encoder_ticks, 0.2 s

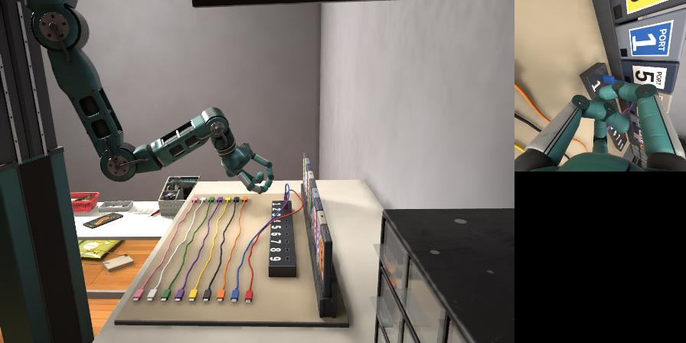R joints -24 10 107 20 -94 57, 522 199 78, 72 7 -69, 56 -64 52, 14, tips 0 28 103, 7 4 139, -9 5 140. Torso joints 731. Base. Camera 759 -858 436, -23 93 -27, 97 24 -3
1779,2166,3264,2280,973,2692,14,0,28,103,7,4,139,-9,5,140,731,0,0,2048

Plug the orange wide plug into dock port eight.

1795,2182,3258,2352,962,2784,11,0,27,103,6,4,139,-7,4,140,731,0,0,2048
